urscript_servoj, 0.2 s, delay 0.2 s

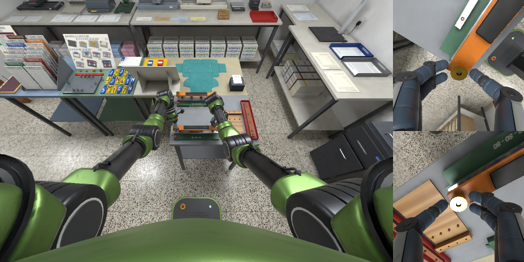R joints -13 37 46 -31 -106 -54, 627 -147 124, 0 2 -100, 43 90 2, 34, tips 0 -26 146, 12 25 146, -12 25 147. L joints -3 42 36 21 -112 35, 625 158 125, 0 2 -100, -87 -49 0, 35, tips 0 27 145, 12 -25 146, -12 -25 146. Torso joints 832. Base. Camera 104 1 961, 50 0 -87, 1 -100 0
servoj([-0.2274, 0.6375, 0.7950, -0.5357, -1.8526, -0.9460]) # right
rq_move(186) # right
set_thumb([0.000, -0.026, 0.146]) # right
set_index([0.012, 0.025, 0.146]) # right
set_middle([-0.012, 0.025, 0.147]) # right
servoj([-0.0537, 0.7279, 0.6310, 0.3654, -1.9497, 0.6030]) # left
rq_move(185) # left
set_thumb([0.000, 0.027, 0.145]) # left
set_index([0.012, -0.025, 0.146]) # left
set_middle([-0.012, -0.025, 0.146]) # left
set_torso([0.832])
set_base([0.000, 0.000, 0.0000])

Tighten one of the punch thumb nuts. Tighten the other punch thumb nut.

servoj([-0.2542, 0.3814, 1.2106, -0.6655, -1.3487, -1.8651]) # right
servoj([0.0123, 0.4597, 1.0901, 0.7020, -1.5739, 1.5273]) # left
rq_move(186) # left
set_middle([-0.012, -0.024, 0.146]) # left
set_base([0.000, 0.000, -0.0002])
